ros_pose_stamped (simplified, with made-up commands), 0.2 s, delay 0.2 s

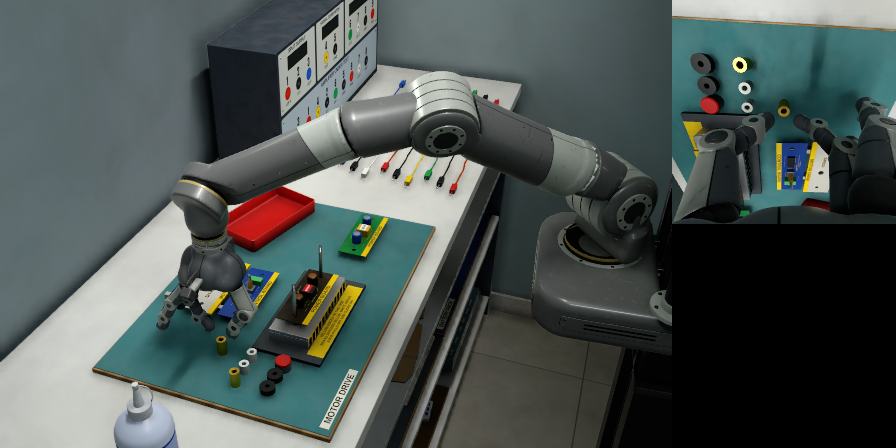R 700 255 78, 0 0 -100, 99 -10 0, 25, tips 0 -25 176, 30 101 174, 0 23 178, -30 101 173. Base. Camera 207 1214 992, 23 -80 -55, -96 -27 -1
pose: {position: {x: 0.6998, y: 0.2545, z: 0.0780}, orientation: {x: 0.742, y: 0.670, z: 0.000, w: 0.000}}
gripper: {position: 0.0247}
thumb: {thumb_x: 0.0000, thumb_y: -0.0249, thumb_z: 0.1758}
index: {index_x: 0.0303, index_y: 0.1010, index_z: 0.1738}
middle: {middle_x: 0.0000, middle_y: 0.0231, middle_z: 0.1777}
ring: {ring_x: -0.0303, ring_y: 0.1015, ring_z: 0.1732}
base: {forward: 0.0000, left: 0.0000, turn_left: 0.000}

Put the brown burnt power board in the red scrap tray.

pose: {position: {x: 0.6830, y: 0.2376, z: 0.1621}, orientation: {x: 0.742, y: 0.671, z: -0.001, w: 0.000}}
gripper: {position: 0.0366}
thumb: {thumb_x: 0.0000, thumb_y: -0.0302, thumb_z: 0.1757}
index: {index_x: 0.0303, index_y: 0.1227, index_z: 0.1587}
middle: {middle_x: 0.0000, middle_y: 0.0289, middle_z: 0.1778}
ring: {ring_x: -0.0303, ring_y: 0.1238, ring_z: 0.1578}
